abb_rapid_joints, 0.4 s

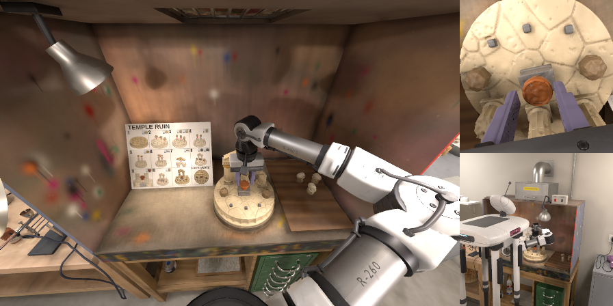R joints 70 106 -82 116 -72 91 45, 658 -76 1001, 0 -2 -100, -3 100 -2, 42. Torso joints 627. Base. Head -2 36. Camera 257 -3 1433, 80 -3 -59, -4 -100 0
MoveAbsJ [70.4,106.5,-81.8,116.2,-72.2,90.7,45.2], vmax, fine, tool0;
g_MoveTo 41.7;
Set_torso [626.8];
Set_base [0.0,0.0,0.0];
Set_head [-2.2,36.5];

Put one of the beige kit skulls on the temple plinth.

MoveAbsJ [75.0,106.8,-79.5,111.2,-71.0,93.9,36.5], vmax, fine, tool0;
